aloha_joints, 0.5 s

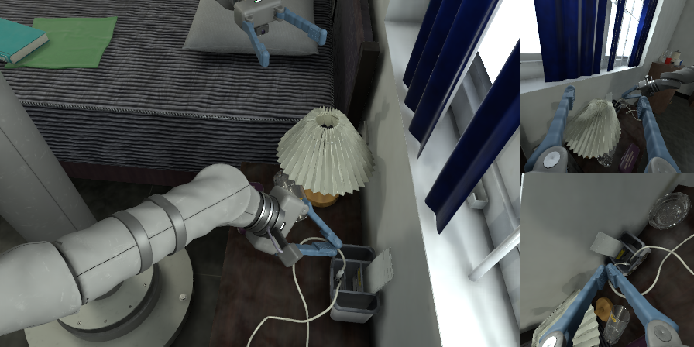R joints 40 18 -80 72 164 50 115, 637 -36 195, 72 18 -67, -39 -69 -61, 0. L joints -9 34 3 89 -70 59 -114, 512 296 371, 67 -74 -7, -74 -67 -1, 124. Camera 574 -380 814, -12 61 -78, 98 19 0
[-0.163, 0.594, 0.049, 1.559, -1.217, 1.030, -1.991, 1.00, 0.700, 0.317, -1.395, 1.257, 2.857, 0.871, 2.000, 0.00]

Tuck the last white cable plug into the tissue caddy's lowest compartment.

[-0.163, 0.594, 0.049, 1.558, -1.217, 1.030, -1.991, 1.00, 0.683, 0.297, -1.384, 1.210, 2.843, 0.836, 2.015, 0.00]
